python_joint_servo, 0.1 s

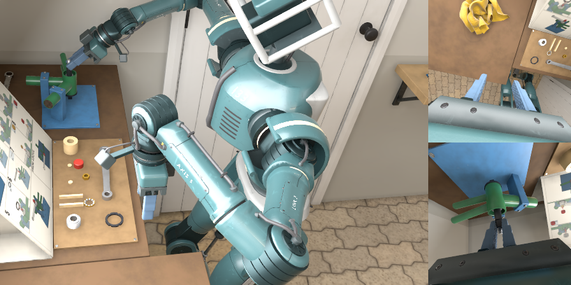R joints 79 92 -86 121 -123 45 -137, 479 -409 154, 72 1 -70, -1 100 0, 12. L joints 111 66 -81 117 112 -110 57, 356 280 294, 0 0 -100, 1 -100 0, 56. Torso joints 419. Base. Camera 496 950 1040, -27 -72 -64, -96 22 16
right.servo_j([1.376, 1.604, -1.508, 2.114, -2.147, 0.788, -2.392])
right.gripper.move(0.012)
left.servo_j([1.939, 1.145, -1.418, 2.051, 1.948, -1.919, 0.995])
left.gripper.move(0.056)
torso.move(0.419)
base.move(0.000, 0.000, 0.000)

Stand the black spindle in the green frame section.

right.servo_j([1.369, 1.603, -1.513, 2.117, -2.162, 0.779, -2.380])
right.gripper.move(0.000)
left.servo_j([1.939, 1.146, -1.418, 2.051, 1.948, -1.918, 0.994])
